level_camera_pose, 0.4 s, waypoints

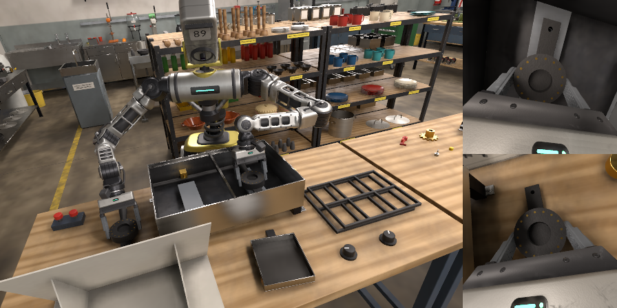R -405 671 697, 21 82 -53, -93 0 -36, 90. L 38 601 853, 9 95 -29, -95 0 -32, 90. Base. Camera 689, -3 50 87, 100 6 0
R399668424521582447407500464090 L510650463509595471405500468090 B500500500

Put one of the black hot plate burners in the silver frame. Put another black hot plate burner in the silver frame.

R401649425520582447406500465079 L510650463509595471405499468110 B499500500
